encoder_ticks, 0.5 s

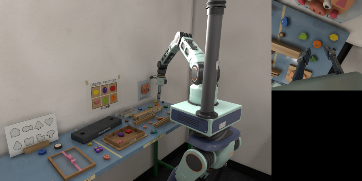R joints 31 58 11 72 -5 50 112, 602 -243 867, 6 7 -100, 71 -70 -1, 53. Torso joints 399. Base. Camera -496 819 1333, 77 -58 -25, -60 -80 -1
2406,2705,2170,2865,1989,2614,3322,53,399,0,0,2048

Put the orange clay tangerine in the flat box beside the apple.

2404,2707,2166,2866,1989,2605,3326,53,399,0,0,2048
